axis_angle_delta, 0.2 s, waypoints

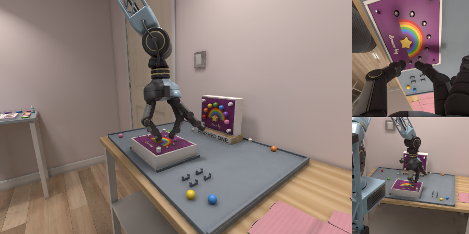R 696 -54 108, 3 -8 -100, 100 -7 3, 22, tips 0 -24 176, 30 124 157, 0 21 178, -30 122 160. Camera 521 -548 280, 39 90 -22, 92 -40 -1

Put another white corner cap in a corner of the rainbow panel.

position: 2.8 3.0 -0.1; rotation: -0.23 -0.04 0.97 16.7; gripper: 2.1; thumb: 0.0 0.0 0.0; index: 0.0 0.0 0.0; middle: 0.0 0.0 0.0; ring: 0.0 0.4 -0.4
